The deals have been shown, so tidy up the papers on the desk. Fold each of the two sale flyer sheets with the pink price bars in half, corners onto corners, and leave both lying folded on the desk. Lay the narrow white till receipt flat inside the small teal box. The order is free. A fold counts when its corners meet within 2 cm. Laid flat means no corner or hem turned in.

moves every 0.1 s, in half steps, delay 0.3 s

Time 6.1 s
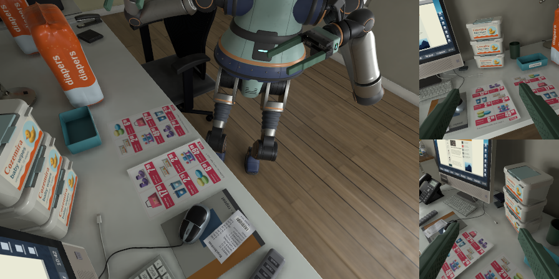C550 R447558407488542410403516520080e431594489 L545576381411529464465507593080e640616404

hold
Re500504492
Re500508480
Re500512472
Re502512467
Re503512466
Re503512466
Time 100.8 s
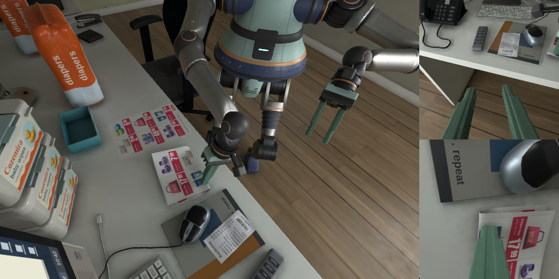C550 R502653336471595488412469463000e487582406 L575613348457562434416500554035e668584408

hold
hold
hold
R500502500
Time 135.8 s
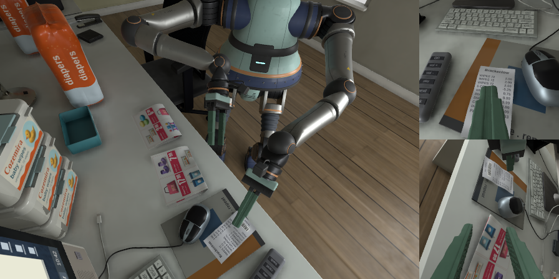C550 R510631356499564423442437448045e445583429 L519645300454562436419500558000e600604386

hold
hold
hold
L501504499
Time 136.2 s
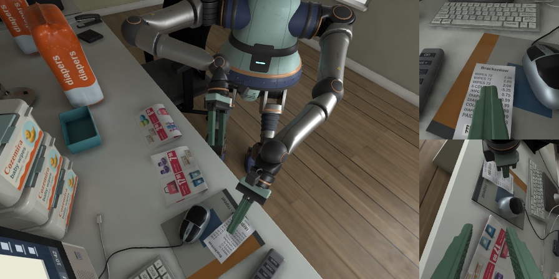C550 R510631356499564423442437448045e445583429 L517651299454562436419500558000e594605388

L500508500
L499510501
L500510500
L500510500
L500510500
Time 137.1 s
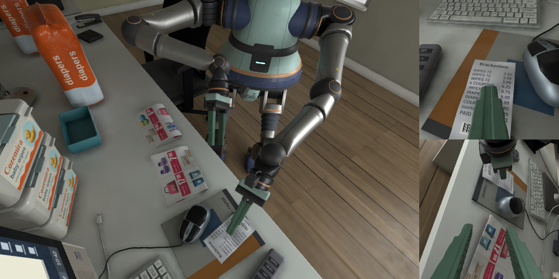C550 R510631356499564423442437448045e445583429 L517653299454562436419500558000e592606389

hold
hold
hold
hold
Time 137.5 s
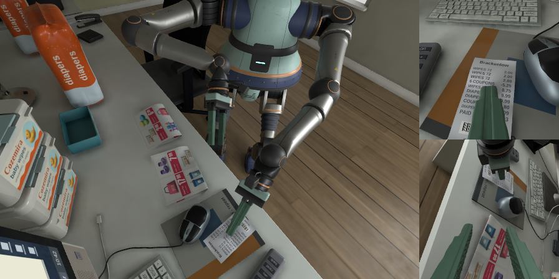C550 R510631356499564423442437448045e445583429 L517654299454561436419500558000e592606389

hold
L501502501
L507502504
L521502513
L535502521
L542502526
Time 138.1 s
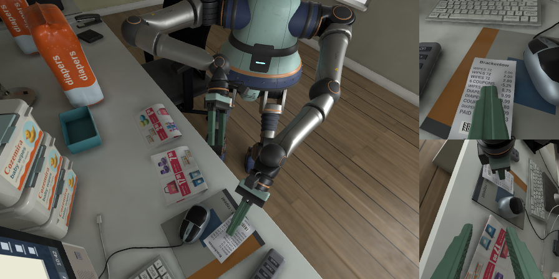C550 R510631356499564423442437448045e445583429 L517654299454561436419500558000e592606389

L542502529
L541500527
L541500527
L539500526
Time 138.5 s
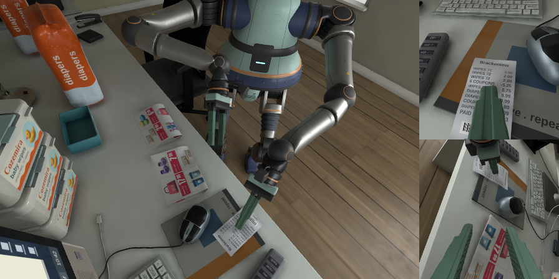C550 R510631356499564423442437448045e445583429 L525655304454561436419500558000e605609387

L537502526
L528504520
L523508514
L531506520
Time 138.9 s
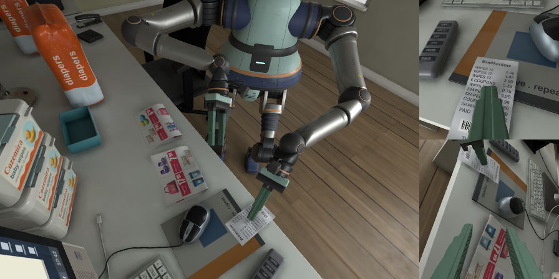C550 R510631356499564423442437448045e445583429 L533655310454562436419500558000e618612388

L541502527
L535502524
L518502513
L508502506
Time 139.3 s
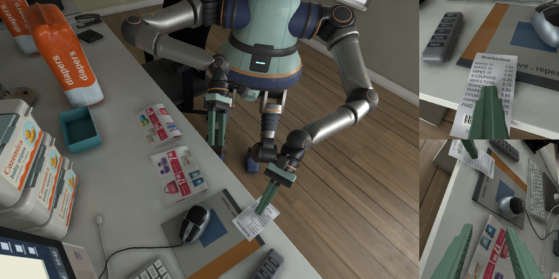C550 R510631356499564423442437448045e445583429 L540656314454562436419500558000e627614390

hold
hold
hold
hold
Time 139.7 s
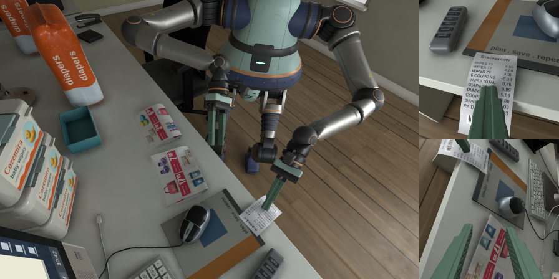C550 R510631356499564423442437448045e445583429 L544656317454562436419500558000e633615392

hold
L494502497
L492502494
L489502491
L489502491
L490502493
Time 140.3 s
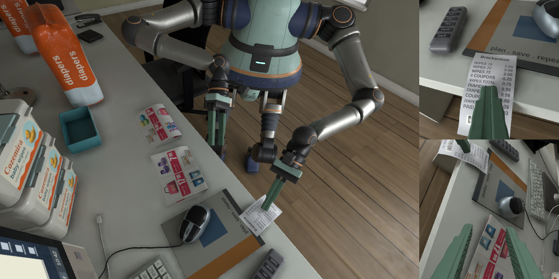C550 R510631356499564423442437448045e445583429 L543656317454562436419500558000e633615392

L492502494
L496498496
L499492499
L499472499
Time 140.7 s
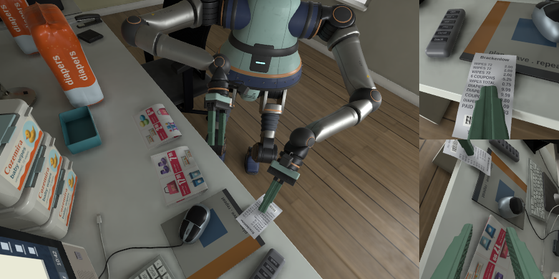C550 R510631356499564423442437448045e445583429 L541656315454562436419500558000e630614391

L499456499
L500468500
hold
hold
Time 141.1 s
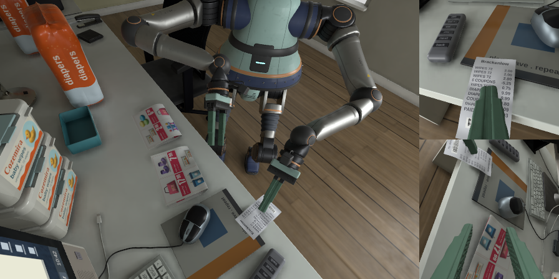C550 R510631356499564423442437448045e445583429 L541652315454562436419500558000e629613390

L500500500
R504502499 L501498499500500500510e503508497
R524510493497498506500 L511486492
R548518486493498510500 L524474482500500500522
R568524481490498513500 L531462475
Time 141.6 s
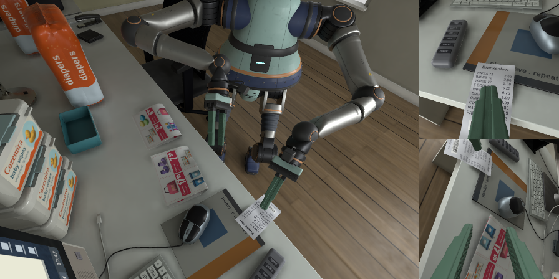C550 R510631356499564423442437448045e445583429 L541649315454562436419500558000e630612390

R578532476489498517500 L537462472500500500521
R582534475489496517500e591522441 L540458469
R586532476489496517500e598522448 L540456469500500500521
R582532478489496517500e602508455 L538456471
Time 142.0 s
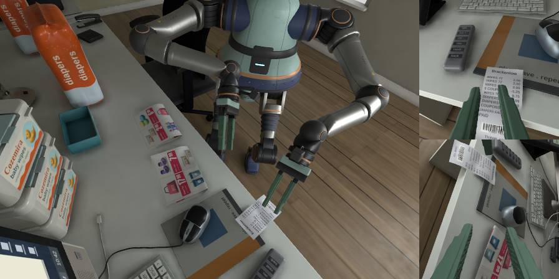C550 R519635353496561421447431450045e454587420 L545644311454562436419500558025e633610389

R584534476489496517500e612488460 L538458471500500500521
R577532475487496515500e613480470 L540460472
R565534475487496515500e601488482 L538458471499500501517
R543538472487496518500e585510492 L534462475
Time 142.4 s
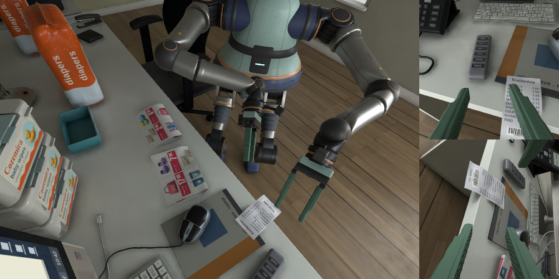C550 R535641349491554416456422455045e475591409 L553636306454562436419500558053e637604388

R524544468487496518500 L528470478
R511540472489496517500 L516484487
R507534479491496514500
R504520487494498508500
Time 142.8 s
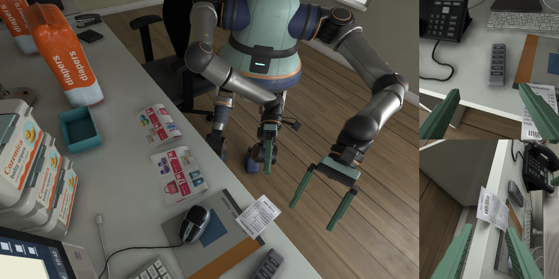C550 R551650342486543411470412463045e497590404 L562626299454561436419500558080e639599388

hold
R500502500
hold
R499502499
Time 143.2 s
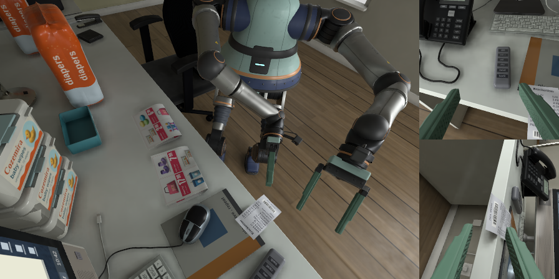C550 R553657338484535408479408468045e504596405 L564624297454561436419500558080e639598388

R496504487
R492508474
R487512465
R486512460501498499500
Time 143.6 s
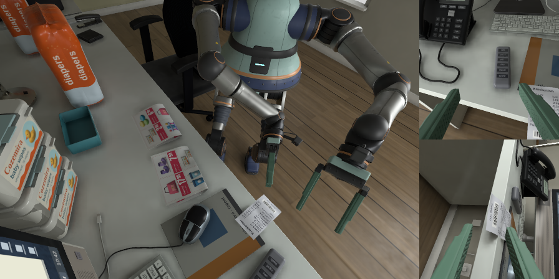C550 R553658337484535408480407469045e504596405 L564624297454561436419500558080e639598388

R489510458
R492506458
R495502463500500500500
R493500470500500500487
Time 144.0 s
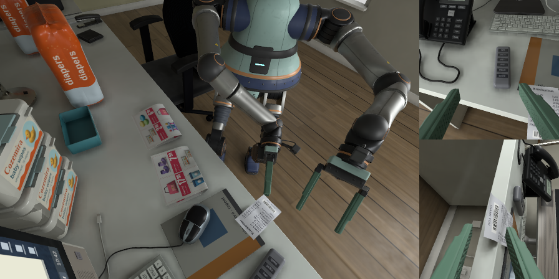C550 R550660329485535408479408468045e504598405 L564624297454561436419500558080e639598388

R497498483
R500496494500500500481
R500494500
R500492500500500500486
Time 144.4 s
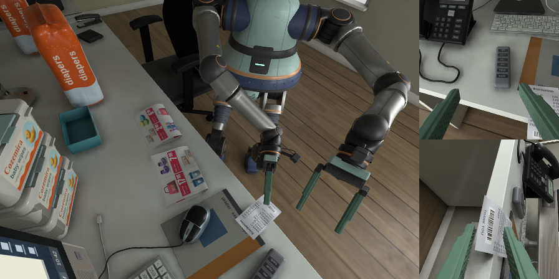C550 R549661321485535408479408468034e506600406 L564624297454561436419500558080e639598388

R500492500
R500492500500500500495
R500492500
R500490500
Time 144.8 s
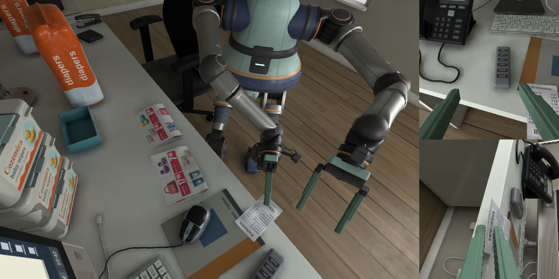C550 R549659321485535408479408468008e506599406 L564624297454561436419500558080e639598388

R500486500
R499484499
R499490499
hold
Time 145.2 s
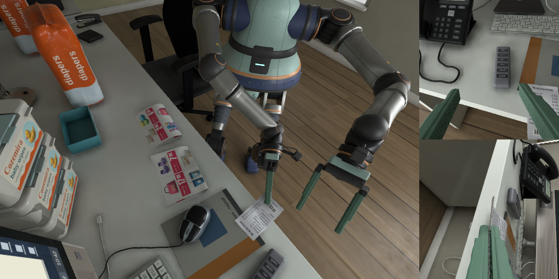C550 R549657321485535408479408468002e505598405 L564624297454561436419500558080e639598388

hold
R493486499506502492500
R486468497513504482500
R482454496517504475500
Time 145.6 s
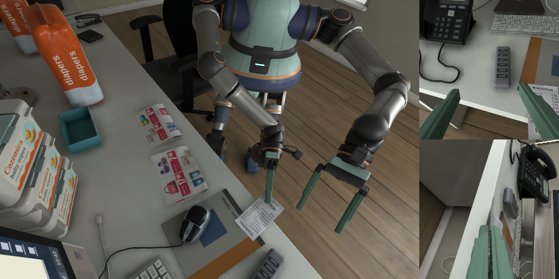C550 R549656321485535408479408468002e504596405 L564624297454561436419500558080e639598388

R480448494520504472500
R479444493521506470500
R480444494521506470500
R480446497521506470500e455458508
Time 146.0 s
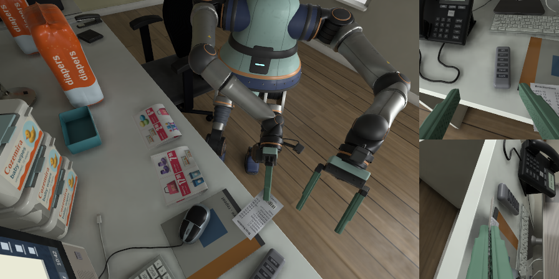C550 R546648320488546412466415460002e498590404 L564624297454561436419500558080e639598388

R479446496521506470500e459460510
R479446496520506469500
R475446500520506469500
R465454510517508475500
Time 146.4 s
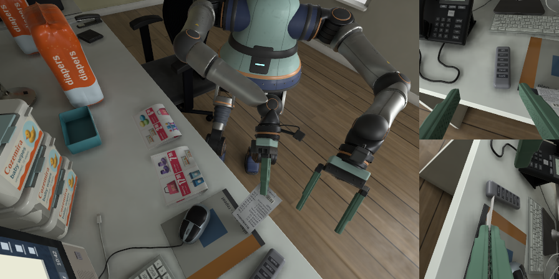C550 R542636319496562421446432449002e487581405 L564624297454561436419500558080e639598388

R452460520514512480500
R439472532510518487500
R425478541504524493500
R416484549503528497500
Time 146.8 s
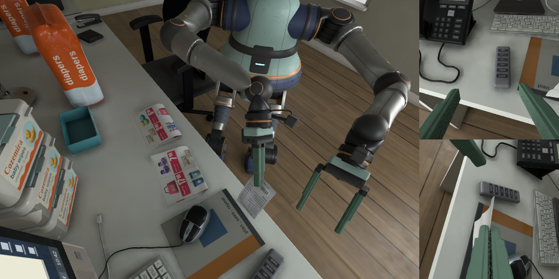C550 R536626320505571430433450445002e478575408 L564624297454561436419500558080e639598388

R409486553503530500500
R406490556503528500500e442480541
R405490557504528499500
R406490556504530499500
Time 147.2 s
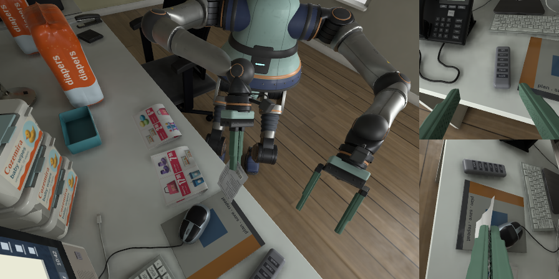C550 R521621328499574432421458455002e465572414 L564624297454561436419500558080e639598388

R409490556501530499500
R406490559501528499500
R406488559504528499500
R409488556504528499500e459492555
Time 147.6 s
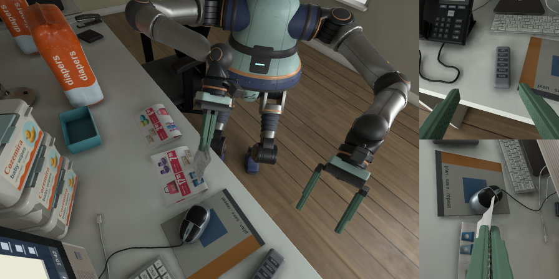C550 R498618342484575436412459474002e453568423 L564624297454561436419500558080e639598388

R408490557503528500500
R408490557503528500500
R408492555504530499500
R405494552504532499500
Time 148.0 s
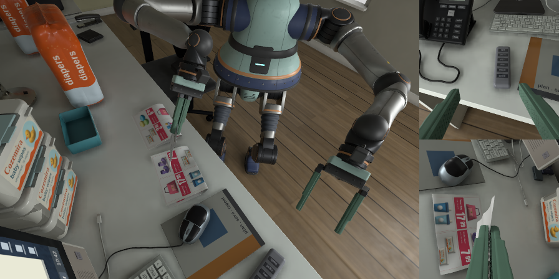C550 R478615354472576441408461492002e442568435 L564624297454561436419500558080e639598388

R401496548504532499500
R399498543503532497500e480508548
R398500539501534499500e483506545
R399500538503536500500
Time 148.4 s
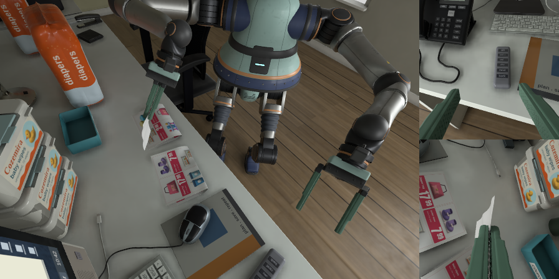C550 R460614365462578449408462509002e434569448 L564624297454561436419500558080e639598388

R398502536504536499500
R395502536504536499500
R398502536503534500500
R398502536501534499500
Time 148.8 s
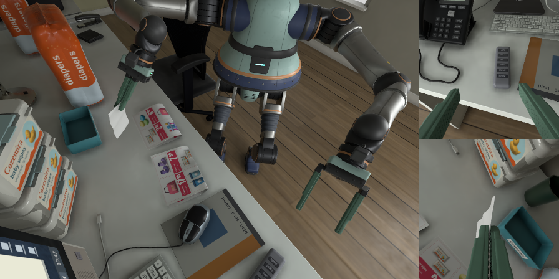C550 R435613375451579464414463535002e430572458 L564624297454561436419500558080e639598388

R399502538503534497500
R399502538504536499500e499498510
R402502535503534500500
R412500531500530500500
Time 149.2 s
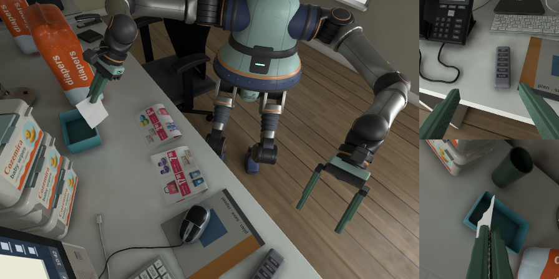C550 R416614381445581477423463552002e428574463 L564624297454561436419500558080e639598388

R431502526501524499500
R462500515501514501500
R487500504
hold
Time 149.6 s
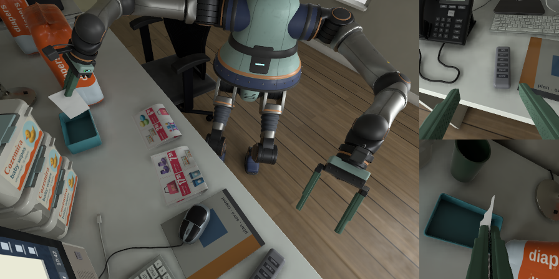C550 R393614389443582494440463571002e428574464 L564624297454561436419500558080e639598388

R500500500500500500500
hold
hold
hold
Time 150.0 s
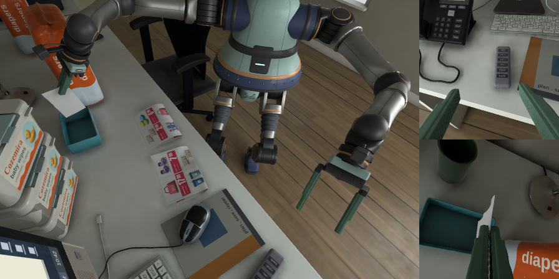C550 R389614391442582497443462573002e428574464 L564624297454561436419500558080e639598388

hold
hold
R491514506
R482532513500498500500
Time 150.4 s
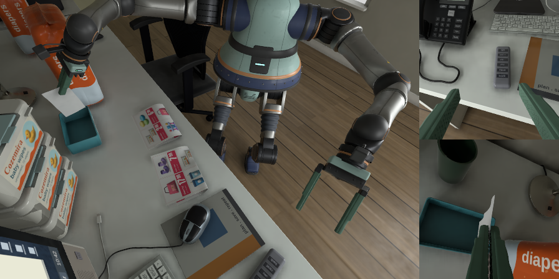C550 R390614391442582497443462573002e428574464 L564624297454561436419500558080e639598388

R477546517
R482550515500498500500
R490550510
R497550503
